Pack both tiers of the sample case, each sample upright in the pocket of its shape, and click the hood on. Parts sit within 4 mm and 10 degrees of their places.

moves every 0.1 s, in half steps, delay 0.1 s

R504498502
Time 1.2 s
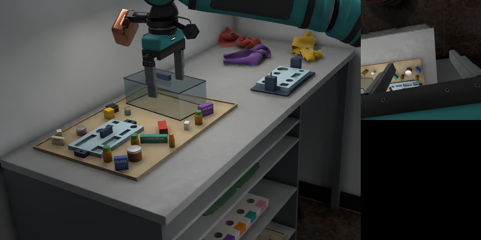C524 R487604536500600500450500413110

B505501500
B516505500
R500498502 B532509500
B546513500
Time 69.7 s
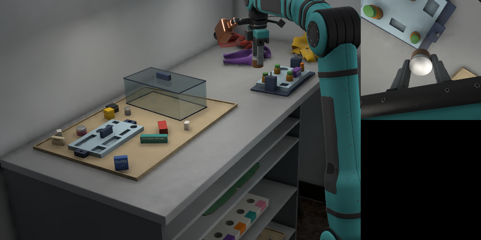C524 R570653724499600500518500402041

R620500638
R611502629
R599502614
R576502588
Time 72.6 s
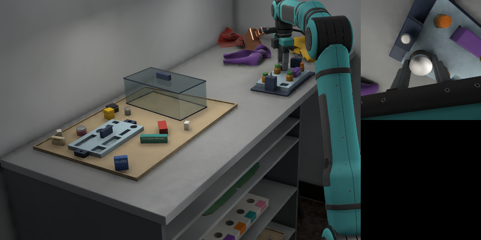C524 R596672755500600500518500402041

hold
hold
R500498498500500500510
R500498498500500500506
hold
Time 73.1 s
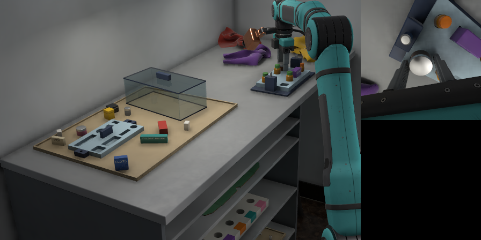C524 R596673755500600500518500402047

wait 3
R502482496
R502466496
R502438496
R499418494500500500488
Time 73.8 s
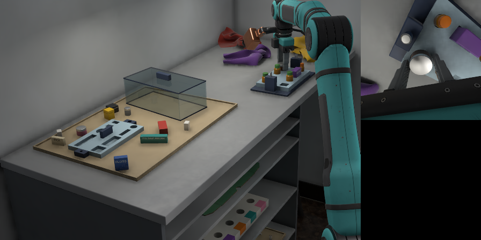C524 R596670755500600500518500402047

R488418481
R472432463
R444450430
R421464400500502500500
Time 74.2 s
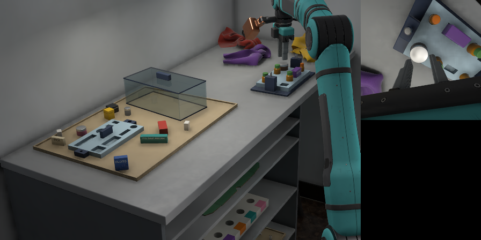C524 R594660753500600500519500402035

R402472374
R390476359
R385482354
R381484352500502500500
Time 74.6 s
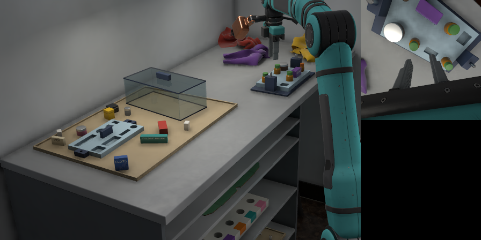C524 R579656735500600500518500402035

R381488350
R381490350500502502500
R381490348500502502500
R381492348
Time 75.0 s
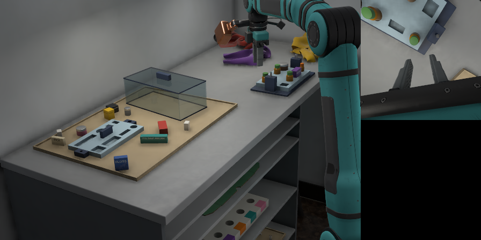C524 R561654713501600500517500401035

R381492348
R379494348
R381496348498502502500
R379496348
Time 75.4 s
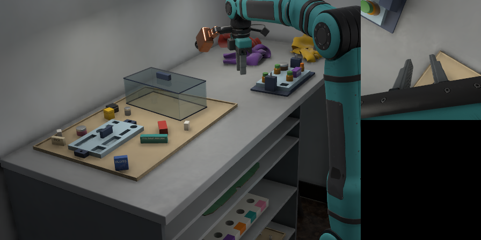C524 R543653691501600501516501401035

R381496350
R379498350500502502500
R381498348
R379500348500502502500
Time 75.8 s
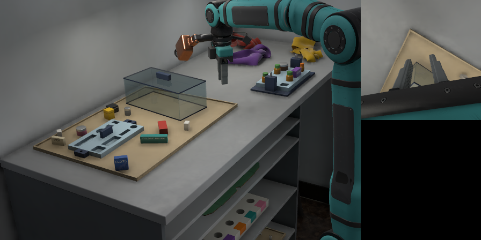C524 R525654669500600501515501401035

R379500348
R379502350498502500500
R379502350
R379504350498502500500
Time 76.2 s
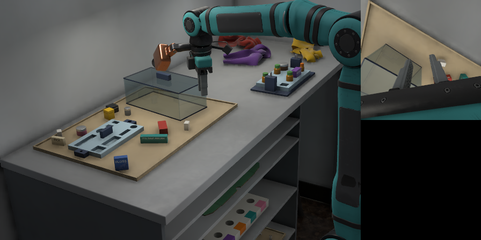C524 R507654647501600501514501401035

R379504348498502502500
R379506348
R381508348498502502500
R379510350498502502500
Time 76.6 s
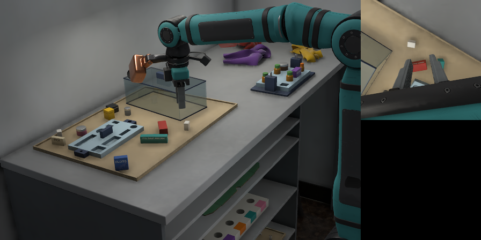C524 R491655627501600501513501401035

R379512350
R379516350498502502500
R379518350
R381522352498502502500
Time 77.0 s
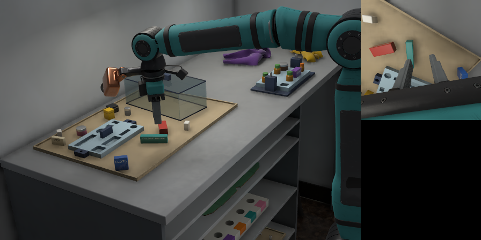C524 R473657605501600501513501401035

R388528361
R402534378498502500500
R426536408
R449534439
